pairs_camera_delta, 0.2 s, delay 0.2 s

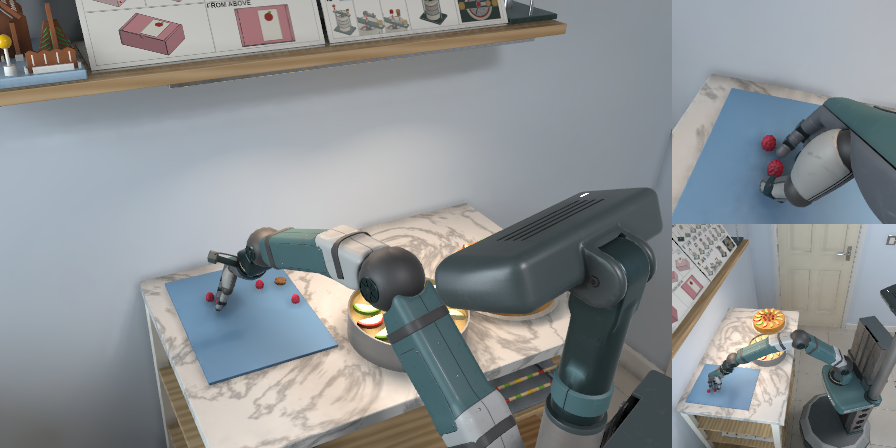R -251 163 1452, -44 83 34, -12 -43 90, 16, tips 15 25 124, 16 68 126, 6 44 74. Base. Camera 894, 1 -87 -50

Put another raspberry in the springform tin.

position x=+1 y=+4 z=+3 rotation rx=+0.1 ry=+0.1 rz=+0.1 grip=-2 thumb thumb_x=+0 thumb_y=+3 thumb_z=+0 index index_x=+0 index_y=-3 index_z=+0 middle middle_x=+0 middle_y=+0 middle_z=+0 | base forward=+0 left=+0 turn_left=+0.0
